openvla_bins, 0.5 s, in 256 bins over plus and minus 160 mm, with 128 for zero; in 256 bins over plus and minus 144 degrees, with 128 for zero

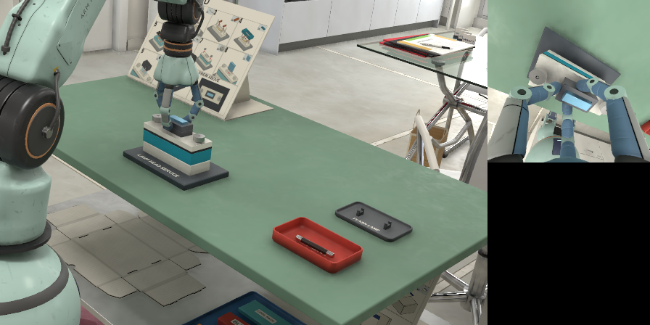R -151 -90 1540, -10 91 41, 70 35 -62, 30, tips 0 -22 145, 22 10 145, -21 9 145. Base. Camera 629, 10 -91 -40

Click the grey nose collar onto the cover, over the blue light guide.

128 128 128 128 128 128 84 128 117 130 138 135 131 117 135 130 128 128 128
